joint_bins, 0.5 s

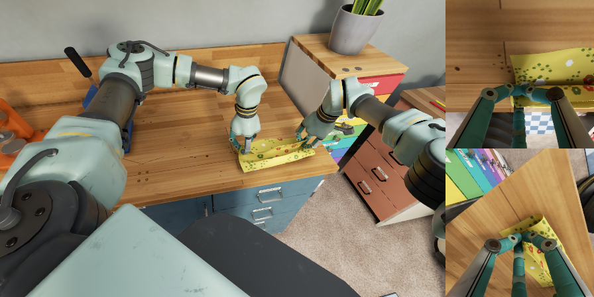R joints 86 -5 -102 41 -106 79 39, 644 72 860, 15 15 -98, -96 27 -11, 0, tips 0 -5 148, 8 7 149, -7 2 148. L joints 90 43 -103 98 -114 91 12, 487 236 861, -7 -7 -100, 96 -26 -5, 0, tips 0 9 143, 5 0 142, -5 -5 143. Torso joints 341. Camera 80 58 1374, 55 35 -76, 55 -83 1

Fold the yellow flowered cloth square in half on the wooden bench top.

128 131 128 135 127 127 132 69 128 128 128 128 128 128 128 128 128 127 128 128 126 129 128 127 24 128 128 128 128 128 128 128 128 128 128
